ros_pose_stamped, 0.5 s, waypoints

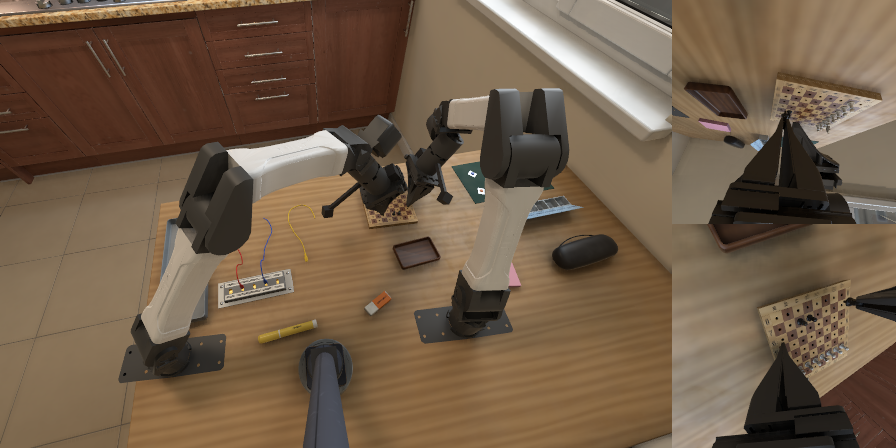R 373 -263 22, -3 43 -90, -1 90 43, 0. L 336 -172 55, 2 -59 -81, 100 2 1, 4. Camera -89 -8 634, 56 -7 -82, -12 -99 0
right_pose: {position: {x: 0.3733, y: -0.2626, z: 0.0224}, orientation: {x: 0.007, y: -0.976, z: -0.218, w: 0.016}}
right_gripper: {position: 0.0000}
left_pose: {position: {x: 0.3362, y: -0.1723, z: 0.0548}, orientation: {x: 0.665, y: 0.680, z: -0.213, w: 0.223}}
left_gripper: {position: 0.0040}

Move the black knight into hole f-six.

right_pose: {position: {x: 0.3733, y: -0.2627, z: 0.0227}, orientation: {x: 0.006, y: -0.976, z: -0.217, w: 0.017}}
left_pose: {position: {x: 0.3519, y: -0.1848, z: 0.0495}, orientation: {x: 0.665, y: 0.677, z: -0.214, w: 0.231}}
left_gripper: {position: 0.0000}
